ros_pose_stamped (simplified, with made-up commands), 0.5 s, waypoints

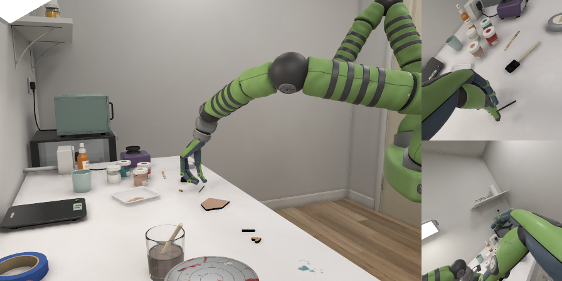R 586 -86 378, 52 80 -30, 84 -41 36, 118, tips 15 -28 141, 23 110 144, 6 110 144. L 784 166 42, -26 -5 -96, -95 -19 26, 14, tips 15 -26 146, 23 -56 144, 6 -56 143. Camera 258 1266 400, 40 -90 -17, -92 -40 -1
right_pose: {position: {x: 0.5863, y: -0.0856, z: 0.3781}, orientation: {x: -0.624, y: -0.512, z: -0.564, w: 0.176}}
right_gripper: {position: 0.1181}
right_thumb: {thumb_x: 0.0151, thumb_y: -0.0277, thumb_z: 0.1408}
right_index: {index_x: 0.0232, index_y: 0.1102, index_z: 0.1438}
right_middle: {middle_x: 0.0062, middle_y: 0.1104, middle_z: 0.1438}
left_pose: {position: {x: 0.7843, y: 0.1664, z: 0.0419}, orientation: {x: 0.765, y: -0.630, z: -0.085, w: 0.102}}
left_gripper: {position: 0.0141}
left_thumb: {thumb_x: 0.0151, thumb_y: -0.0265, thumb_z: 0.1465}
left_index: {index_x: 0.0231, index_y: -0.0555, index_z: 0.1437}
left_middle: {middle_x: 0.0061, middle_y: -0.0556, middle_z: 0.1433}

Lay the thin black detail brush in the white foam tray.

right_pose: {position: {x: 0.5864, y: -0.0854, z: 0.3781}, orientation: {x: -0.624, y: -0.512, z: -0.564, w: 0.176}}
left_pose: {position: {x: 0.7843, y: 0.1664, z: 0.0179}, orientation: {x: 0.766, y: -0.628, z: -0.087, w: 0.105}}
left_gripper: {position: 0.0152}
left_thumb: {thumb_x: 0.0151, thumb_y: -0.0257, thumb_z: 0.1468}
left_index: {index_x: 0.0232, index_y: -0.0557, index_z: 0.1438}
left_middle: {middle_x: 0.0060, middle_y: -0.0558, middle_z: 0.1432}
